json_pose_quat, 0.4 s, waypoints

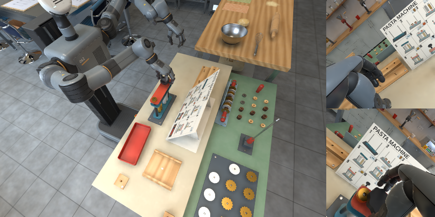R 545 81 233, 1 -2 -100, 100 -2 1, 62, tips 17 7 124, 27 86 125, 6 86 125, -13 40 66. L 503 342 284, 0 1 -100, -100 1 0, 36, tips 17 -21 123, 26 -73 124, 6 -73 124, -13 -40 66. Base. Camera 813 -449 857, -26 47 -85, 91 42 -5
{"right": {"position": [0.545, 0.081, 0.233], "rotation": [0.007, 0.713, 0.701, -0.004], "gripper": 0.062, "thumb": [0.017, 0.007, 0.124], "index": [0.027, 0.086, 0.125], "middle": [0.006, 0.086, 0.125], "ring": [-0.013, 0.040, 0.066]}, "left": {"position": [0.503, 0.342, 0.284], "rotation": [0.002, -0.704, 0.710, 0.004], "gripper": 0.036, "thumb": [0.017, -0.021, 0.123], "index": [0.026, -0.073, 0.124], "middle": [0.006, -0.073, 0.124], "ring": [-0.013, -0.040, 0.066]}, "base": [0.000, 0.000, 0.000]}

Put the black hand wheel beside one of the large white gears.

{"right": {"position": [0.546, 0.066, 0.252], "rotation": [0.003, 0.725, 0.689, -0.004], "gripper": 0.063, "ring": [-0.013, 0.040, 0.067]}, "left": {"thumb": [0.017, -0.020, 0.123]}}
